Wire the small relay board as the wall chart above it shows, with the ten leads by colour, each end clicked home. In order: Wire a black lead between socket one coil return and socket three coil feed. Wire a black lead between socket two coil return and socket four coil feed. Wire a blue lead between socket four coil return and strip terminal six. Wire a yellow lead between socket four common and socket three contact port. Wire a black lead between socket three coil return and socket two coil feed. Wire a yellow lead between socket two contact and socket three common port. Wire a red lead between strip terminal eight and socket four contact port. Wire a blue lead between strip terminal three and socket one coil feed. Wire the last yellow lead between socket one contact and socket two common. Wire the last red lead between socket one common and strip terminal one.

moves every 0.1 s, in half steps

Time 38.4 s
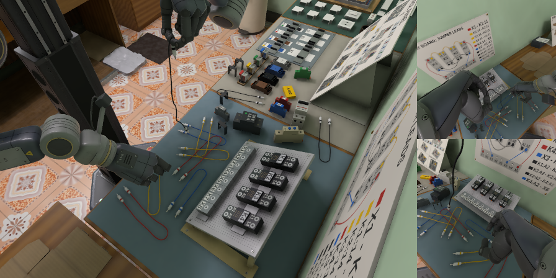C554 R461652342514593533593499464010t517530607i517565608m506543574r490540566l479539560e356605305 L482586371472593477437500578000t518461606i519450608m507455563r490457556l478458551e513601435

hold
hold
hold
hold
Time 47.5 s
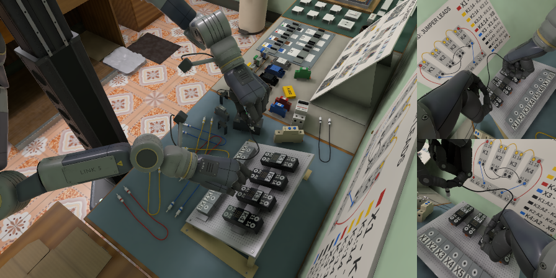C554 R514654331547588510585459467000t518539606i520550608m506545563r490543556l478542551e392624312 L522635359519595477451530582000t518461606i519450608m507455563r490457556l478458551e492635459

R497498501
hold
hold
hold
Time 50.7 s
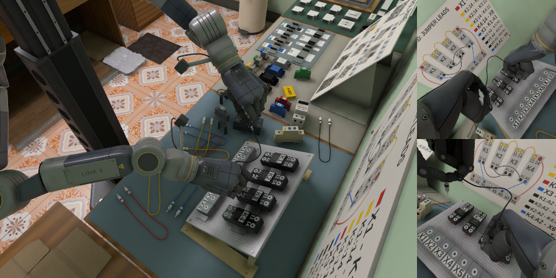C554 R515656331547588511585459467000t518539606i520550608m506545563r490543556l478542551e392625313 L521634359521596479451529582000t518461606i519450608m507455563r490457556l478458551e494634458

R500502500
hold
hold
hold
hold
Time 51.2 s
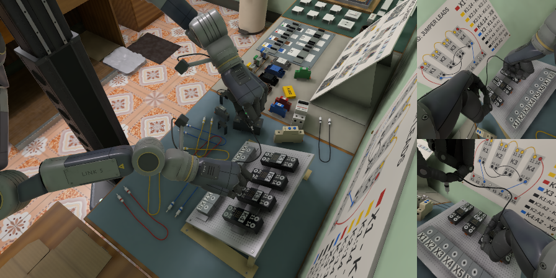C554 R515656331547588511585459467000t518539606i520550608m506545563r490543556l478542551e392625313 L521634359521596479451529582000t518461606i519450608m507455563r490457556l478458551e494634458

hold
hold
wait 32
R501502498t501512493i502489492
R503504497t502516490i503485489
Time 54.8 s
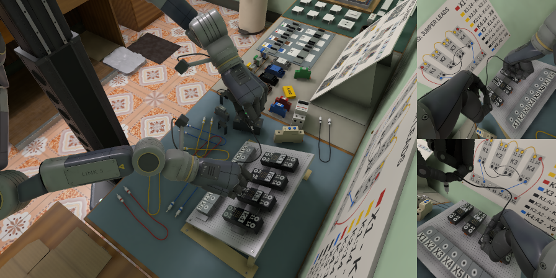C554 R515656330547588511585458467000t518539606i520550608m506545563r490543556l478542551e392624313 L521634359521596479451529582000t518461606i519450608m507455563r490457556l478458551e494634458

R503506497t502517489i503484488
R501510496
R501514496e504498499
R503516497e504500501
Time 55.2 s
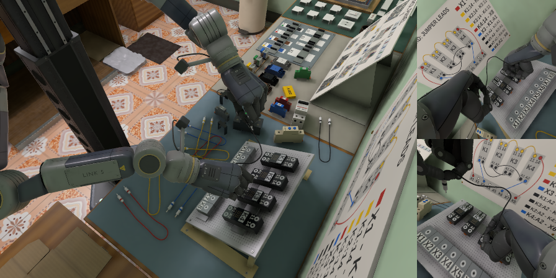C554 R515656330547587511585458468000t518540605i520550607m506545563r490543556l478542551e393624312 L521634359521596479451529582000t518461606i519450608m507455563r490457556l478458551e494634458

R503516497t502517490e505502504
R503518497e503504503 L500500500
Re503504503
hold
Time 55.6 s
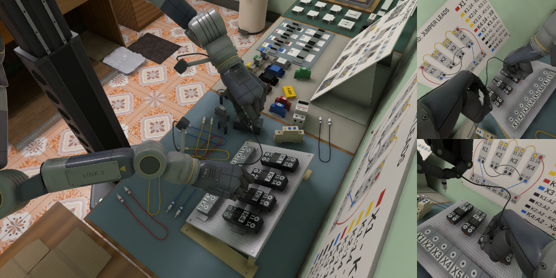C554 R516657330547587511585458468000t518540605i520550607m506545563r490543556l478542551e393624312 L521634359521596479451529582000t518461606i519450608m507455563r490457556l478458551e494634458

hold
hold
hold
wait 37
R503518499
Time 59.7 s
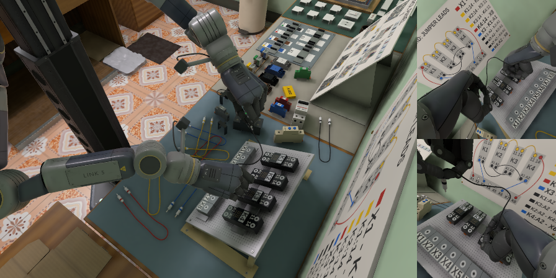C554 R516657330547587511585458468000t518540605i520550607m506545563r490543556l478542551e393624312 L521634359521596479451529582000t518461606i519450608m507455563r490457556l478458551e494634458

R504520499
R505524498i503485490
R504528495
R503532491
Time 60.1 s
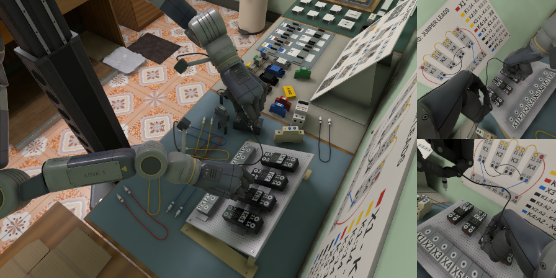C554 R516658330547587511585458468000t518540605i520550606m506545563r490543556l478542551e394624313 L521634359521596479451529582000t518461606i519450608m507455563r490457556l478458551e494634458

R505528493
R505532491
R506536489t502516492
R507540488
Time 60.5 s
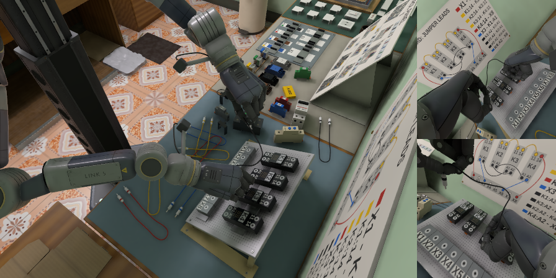C554 R516658330548587511584457468000t518540604i520550605m506545563r490543556l478542551e394625313 L521633360521595479451529582000t518461606i519450608m507455563r490457556l478458551e494634458

R507542486
R508542484
Rt502515494i503486493
R509542486t501512496i502488495
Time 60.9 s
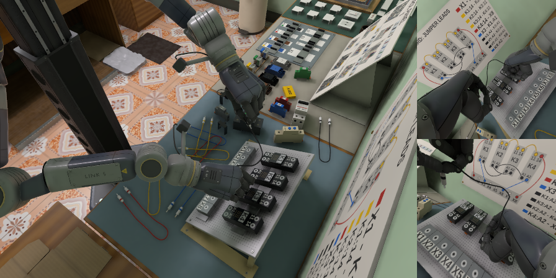C554 R516658330549587511584457468000t518539603i520550605m506545563r490543556l478542551e394625313 L520633360521595479451529582000t518461606i519450608m507455563r490457556l478458551e493634458

R510542489t500509498i501491497m500500501r500500501l500500501
R506542489t500507500i501493499m500500503r500499502l500499502
R504542489t499504502i500496501m500499504r500499503l501499503
R503534491m500499505r500499504l501499503
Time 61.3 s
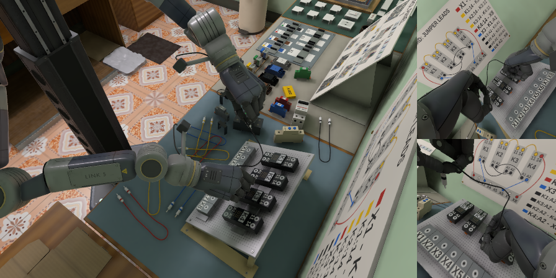C554 R516658330549587511584457468000t518539602i520550604m506544566r490542558l478541553e393625314 L521633360521595479451529582000t518461606i519450608m507455563r490457556l478458551e494634458

R502526494l501499503
R503516497m500500503r500499503
R503510499t499497503i499501502m500500506r500499506l500499505
R503510499t500501501i500499500m500500504r500499504l500499503e504498499
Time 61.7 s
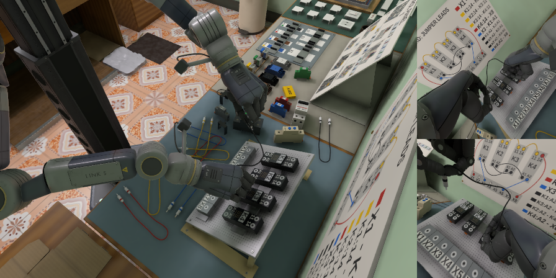C554 R516658330547588511585458468000t518539604i520551606m506543571r490540564l479539557e394625313 L521634359521596479451529582000t518461606i519450608m507455563r490457556l478458551e494634458

R503510499t500502500i500498499m500500502r500500501l500500501e503498499
Rt500503500i500497499m500500498r500501498l500501498e502500501
Rr500500497
Rt500504500i501496499m500500498r500500498l500500498
Rt500505499i501495498m500501498r500500498
Rl501500498
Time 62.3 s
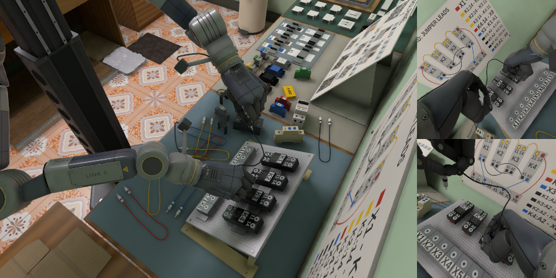C554 R516658330547588511585458468000t518539603i520551606m506544569r490541561l478540556e394624313 L521634359521596479451529582000t518461606i519450608m507455563r490457556l478458551e494634458

R500508500t500499502i500500501m500500505r500500504l501499504
R497498501t500505499i500495498m500499503r500500503l501500502
R496490505t501511495i502489494m500500499r500501500l500501500
R497490503t502514492i503487491m500500497r500500497l501500497
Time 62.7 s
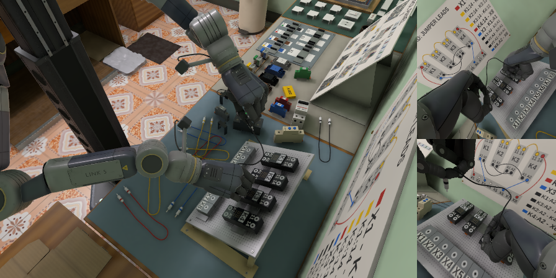C554 R516657330546588510585459467000t518539605i519550607m506544570r490541563l479540557e394624313 L522634359521596479451528582000t518461606i519450608m507455563r490457556l478458551e494634458

R497492503t502515492i503486491m500500497r500500497l500500498
R497494503i503486490m500500497r500500497l500500498
Rt502516491m500500497l500500498
Ri503485489m500500497r500500497l501501498
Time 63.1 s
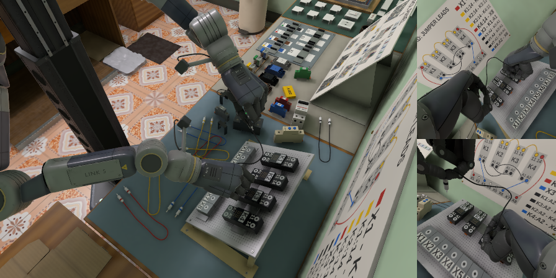C554 R516657330547588510585459467000t518540605i519550608m507544567r490541560l479540554e393624313 L521634359521596479451529582000t518461606i519450608m507455563r490457556l478458551e494634458

Rt502516490m500500497r500501497l500501498
R497492503m500500497l500501498
R494486504i503484488m500501498
R494482506t502517490m500501498r499501498l500501499
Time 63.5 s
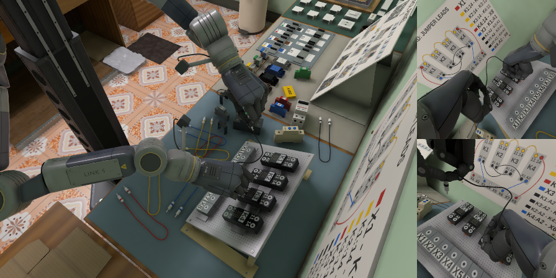C554 R516656330546588510585459467000t518540606i520550608m507544564r490542557l479541552e393624313 L522634359521596479451528582000t518461606i519450608m507455563r490457556l478458551e494634458

R493480508l500501499
Ri504484487m500501499
Rt503518488i504483485
hold
hold
